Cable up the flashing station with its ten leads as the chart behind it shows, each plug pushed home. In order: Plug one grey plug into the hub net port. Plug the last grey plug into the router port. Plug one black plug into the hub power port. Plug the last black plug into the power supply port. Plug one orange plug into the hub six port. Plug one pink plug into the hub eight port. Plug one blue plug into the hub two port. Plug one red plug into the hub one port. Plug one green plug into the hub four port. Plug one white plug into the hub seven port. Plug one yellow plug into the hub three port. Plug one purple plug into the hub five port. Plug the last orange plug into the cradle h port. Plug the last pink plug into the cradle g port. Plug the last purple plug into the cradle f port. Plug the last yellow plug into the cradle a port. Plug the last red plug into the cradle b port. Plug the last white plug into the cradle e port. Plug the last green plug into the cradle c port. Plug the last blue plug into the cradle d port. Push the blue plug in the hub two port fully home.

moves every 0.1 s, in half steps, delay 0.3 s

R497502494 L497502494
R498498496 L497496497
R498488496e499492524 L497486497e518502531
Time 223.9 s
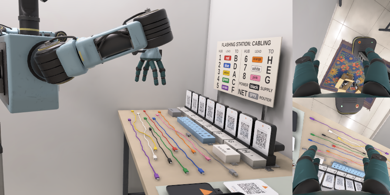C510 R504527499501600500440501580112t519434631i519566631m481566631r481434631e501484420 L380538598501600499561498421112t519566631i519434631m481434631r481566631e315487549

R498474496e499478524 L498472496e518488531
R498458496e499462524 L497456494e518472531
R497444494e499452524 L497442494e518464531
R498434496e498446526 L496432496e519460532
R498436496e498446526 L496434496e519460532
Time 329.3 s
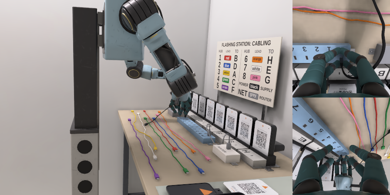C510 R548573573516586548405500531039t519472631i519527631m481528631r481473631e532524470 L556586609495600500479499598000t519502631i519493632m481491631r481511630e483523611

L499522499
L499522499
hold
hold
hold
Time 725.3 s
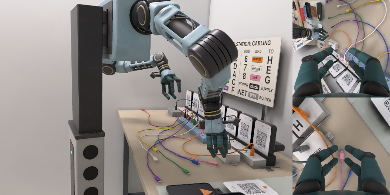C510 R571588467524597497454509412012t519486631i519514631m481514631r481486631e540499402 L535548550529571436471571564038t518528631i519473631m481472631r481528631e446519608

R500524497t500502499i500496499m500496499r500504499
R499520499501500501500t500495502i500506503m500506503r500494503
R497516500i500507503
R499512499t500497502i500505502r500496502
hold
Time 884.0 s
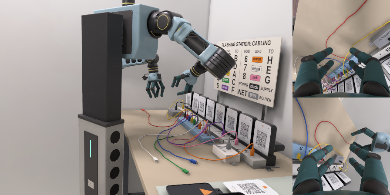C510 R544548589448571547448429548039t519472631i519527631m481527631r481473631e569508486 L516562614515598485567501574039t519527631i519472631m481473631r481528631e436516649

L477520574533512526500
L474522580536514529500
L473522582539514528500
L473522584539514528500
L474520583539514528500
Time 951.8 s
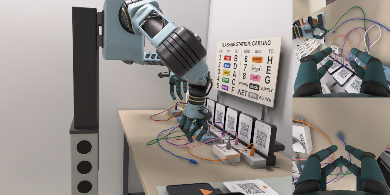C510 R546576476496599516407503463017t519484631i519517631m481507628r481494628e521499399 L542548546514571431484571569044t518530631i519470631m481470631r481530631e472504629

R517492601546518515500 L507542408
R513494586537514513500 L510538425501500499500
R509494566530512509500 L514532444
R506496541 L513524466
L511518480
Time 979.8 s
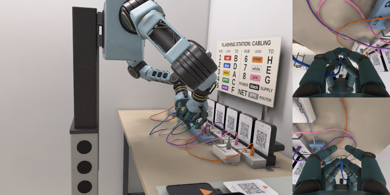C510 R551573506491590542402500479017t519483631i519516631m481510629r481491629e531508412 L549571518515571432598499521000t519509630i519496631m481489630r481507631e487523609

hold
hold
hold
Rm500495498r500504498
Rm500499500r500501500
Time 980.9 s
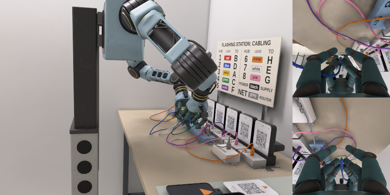C510 R551573506491590542402500479023t519480631i519519631m481513629r481488629e531508412 L549571518515571432598499521017t519517631i519483631m481489630r481507631e487523609

Rr500496501
hold
R498496496
R500492492r500499500
R502486483
R502478474
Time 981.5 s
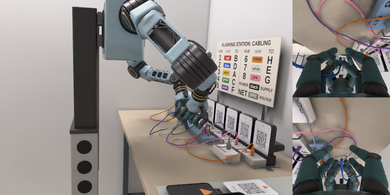C510 R551573506491590542402500479039t519472631i519527631m481527631r481473631e531508412 L549571518515571432598499521017t519517631i519483631m481489630r481507631e487523609

R508474474 L499496504501498501500
R516474485500502500500 L500492514503492506500
R529480513501506501500 L505486530506482508500
R545490548503512500500 L511478546509470514500
R556498577504516501500 L513472559511462518500
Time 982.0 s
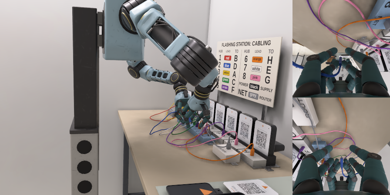C510 R552569502492590542402501479039t519472631i519527631m481527631r481473631e530505409 L549571518516572432598499522017t519517631i519483631m481489630r481507631e487523609

R563502597506520500500 L515468566513458521500
R567504604506520500500 L516468567513456521500
R567504607507522498500 L518468569513456521500
R567504607507522498500 L516472567515456522500
R567504607507522498500 L516478567515456522500
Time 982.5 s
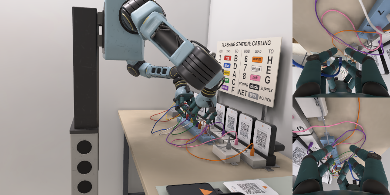C510 R562568513494589545401500488039t519472631i519527631m481527631r481473631e535509417 L552566528521578441590507543017t519517631i519483631m481489630r481507631e485520613

R561504596506518500500 L519486567515456522500
R548502578504516498500 L519494567513456521500
R531502551 L519498567513454521500
R518500528503508497500 L516500567515454522500
R506498511 L518500566515454522500
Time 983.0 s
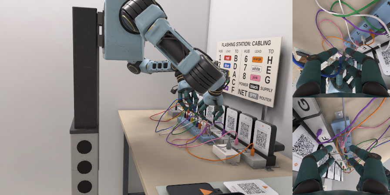C510 R576569534500587549400499501039t519472631i519527631m481527631r481473631e542514437 L556562542525587457571514569017t519517631i519483631m481489630r481507631e485517617

R501498501501502499500 L518500566515456522500
L518500566515456522500
R499500499 L519500567515456522500
L519500567515456522500
L519500567515456522500
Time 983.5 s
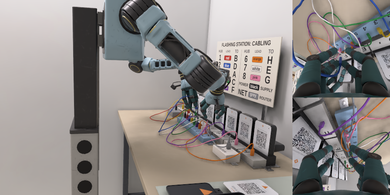C510 R579569539503587550400500506039t519472631i519527631m481527631r481473631e544515443 L560562556522594472544516589017t519517631i519483631m481489630r481507631e486515618

L519500567515456522500
L519500567516454521500
L519500567516454521500
L519502567516456521500
L519514562513460518500
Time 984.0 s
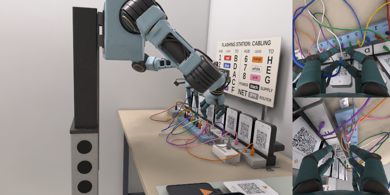C510 R580569539503587549400500505039t519472631i519527631m481527631r481473631e544515443 L564563571513598487512511599017t519517631i519483631m481489630r481507631e491514617

L520536552510468515500
L522562537509476511500
L523582525
L523584513
L523568505
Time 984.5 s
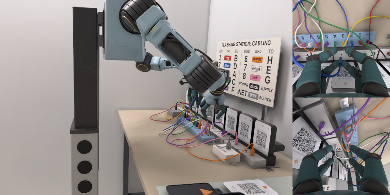C510 R580569539503587549400500506039t519472631i519527631m481527631r481473631e544515443 L568567584502600498484502599017t519517631i519483631m481489630r481507631e496513615

L518548501
L514528500
L507514498
L503506500
hold
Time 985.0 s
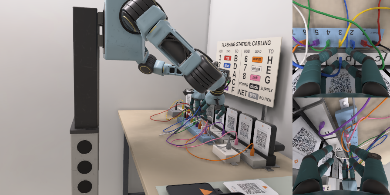C510 R580569539503587549400500506039t519472631i519527631m481527631r481473631e544515443 L573581586499600500479500598017t519517631i519483631m481489630r481507631e500516610

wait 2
L499500499
L501500499499500499500
L503502497
L507502496497498500500
L508502494
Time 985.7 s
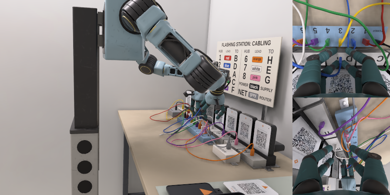C510 R580569539503587549400500505039t519472631i519527631m481527631r481473631e544515443 L574582586500600500479499598017t519517631i519483631m481489630r481507631e501516608

L510502493
L510504493497498500500
L510504493
L511504494496498502500
L508504494
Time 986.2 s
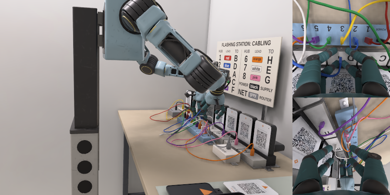C510 R580569539503587549400500505039t519472631i519527631m481527631r481473631e544515443 L576583585500600499479501598017t519517631i519483631m481489630r481507631e502516607

L507506496
L503510497
L500512497
L499514499
L497514497
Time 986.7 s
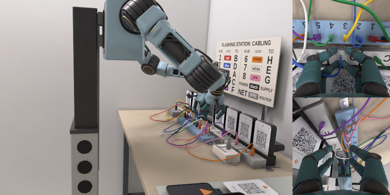C510 R580569539503587549400500505039t519472631i519527631m481527631r481473631e544515443 L578584584499600497478503597017t519517631i519483631m481489630r481507631e505516605

L499514499
L496518499
L497520500
L497524500
L497522500
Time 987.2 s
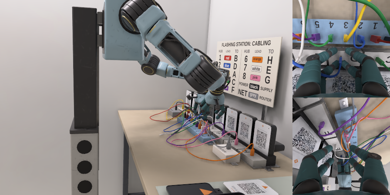C510 R579569539503587550400500505039t519472631i519527631m481527631r481473631e544515443 L578586584499600497478503597017t519517631i519483631m481489630r481507630e505517604

L497520500
hold
R500500500
hold
hold
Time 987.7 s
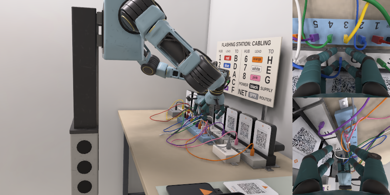C510 R579569539503587550400500505039t519472631i519527631m481527631r481473631e544515443 L578588584500600497478503597017t519517631i519483631m481490630r481507630e505517604

R500482494t500489500i500512500m500512500r500488500 L499508499t500510500i500490500m500503497r500495495
R500464486t500477500i500524500m500524500r500476500 L499502499t500522500i500478501m500466500r500539499
R495444476501506499500t500467500i500534500m500534500r500466500 L499500499t500532500i500468500m500448496r500558495
R485434469501512499500t500474500i500530500m500530500r500471500 Lt500536499i500462499m500437493r500568492
R469444468506524497500t500483499r500481499 Lt500530499i500469499m500465498r500537498
R457464473507534496500i500509499 Li500479499m500485501r500514501
